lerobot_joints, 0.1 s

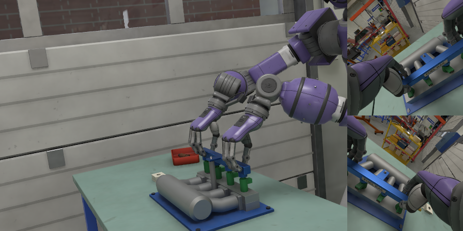R joints 79 36 -61 96 33 -76 55, 592 -144 125, 2 -1 -100, 100 -5 2, 16, tips 15 30 124, 22 60 125, 5 61 124, -13 61 121. L joints 69 13 -44 87 17 -83 38, 602 35 121, 1 0 -100, -100 8 -1, 16, tips 15 -31 124, 22 -61 125, 3 -62 125, -13 -62 122. Torso joints 459. Camera 1187 887 437, -43 -89 -15, -89 45 -12
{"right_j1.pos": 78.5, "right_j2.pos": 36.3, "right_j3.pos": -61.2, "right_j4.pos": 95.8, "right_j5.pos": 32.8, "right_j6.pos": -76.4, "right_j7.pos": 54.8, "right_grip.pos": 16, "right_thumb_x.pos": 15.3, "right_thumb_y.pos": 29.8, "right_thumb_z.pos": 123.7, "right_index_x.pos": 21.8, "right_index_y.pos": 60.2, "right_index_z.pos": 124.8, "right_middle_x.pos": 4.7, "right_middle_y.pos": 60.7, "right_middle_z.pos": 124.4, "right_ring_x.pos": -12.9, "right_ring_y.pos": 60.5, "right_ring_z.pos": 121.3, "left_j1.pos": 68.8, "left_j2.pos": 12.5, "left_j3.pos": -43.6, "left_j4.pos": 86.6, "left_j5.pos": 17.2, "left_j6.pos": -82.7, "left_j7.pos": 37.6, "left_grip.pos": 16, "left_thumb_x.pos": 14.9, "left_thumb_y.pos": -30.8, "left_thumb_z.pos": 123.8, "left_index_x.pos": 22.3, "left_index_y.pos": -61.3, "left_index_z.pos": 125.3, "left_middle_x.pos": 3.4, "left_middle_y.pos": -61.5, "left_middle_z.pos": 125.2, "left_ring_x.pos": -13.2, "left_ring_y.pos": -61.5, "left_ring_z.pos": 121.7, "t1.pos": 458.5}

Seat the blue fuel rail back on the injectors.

{"right_j1.pos": 77.7, "right_j2.pos": 35.7, "right_j3.pos": -61.8, "right_j4.pos": 94.4, "right_j5.pos": 32.2, "right_j6.pos": -75.4, "right_j7.pos": 54.9, "right_grip.pos": 1, "right_thumb_x.pos": 19.0, "right_thumb_y.pos": 64.4, "right_thumb_z.pos": 108.1, "right_index_x.pos": 19.5, "right_index_y.pos": 41.5, "right_index_z.pos": 117.0, "right_middle_x.pos": 4.7, "right_middle_y.pos": 50.7, "right_middle_z.pos": 120.4, "right_ring_x.pos": -11.8, "right_ring_y.pos": 55.5, "right_ring_z.pos": 119.3, "left_j1.pos": 68.4, "left_j2.pos": 12.3, "left_j3.pos": -44.0, "left_j4.pos": 85.2, "left_j5.pos": 17.0, "left_j6.pos": -81.6, "left_j7.pos": 37.5, "left_grip.pos": 1, "left_thumb_x.pos": 17.9, "left_thumb_y.pos": -66.6, "left_thumb_z.pos": 106.9, "left_index_x.pos": 20.2, "left_index_y.pos": -40.5, "left_index_z.pos": 117.3, "left_middle_x.pos": 4.3, "left_middle_y.pos": -48.8, "left_middle_z.pos": 119.6, "left_ring_x.pos": -12.3, "left_ring_y.pos": -54.7, "left_ring_z.pos": 119.7, "t1.pos": 457.3}
